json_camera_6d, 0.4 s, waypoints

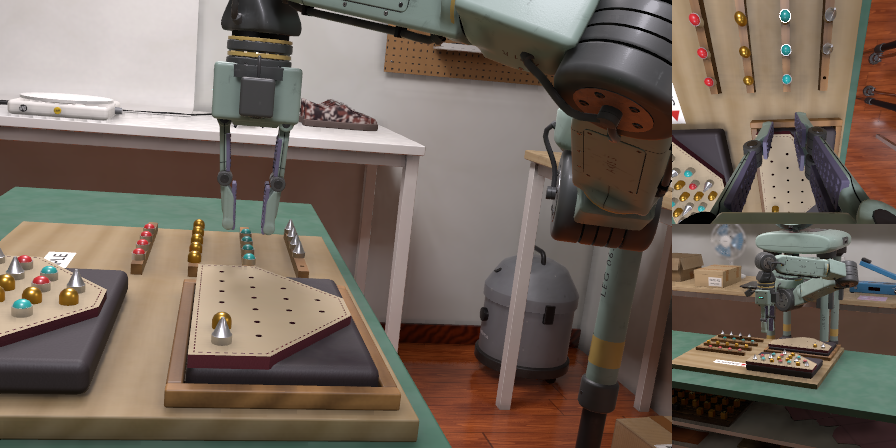R -89 -12 756, -9 98 20, 99 6 13, 26. Camera 258, 9 -97 -21
{"arm": {"position": [-0.089, -0.012, 0.756], "rotation": [-0.110, -0.212, 0.971, 0.990, 0.064, 0.126], "gripper": 0.026}}

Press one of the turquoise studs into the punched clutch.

{"arm": {"position": [-0.092, -0.008, 0.814], "rotation": [-0.108, -0.218, 0.970, 0.990, 0.062, 0.125], "gripper": 0.026}}
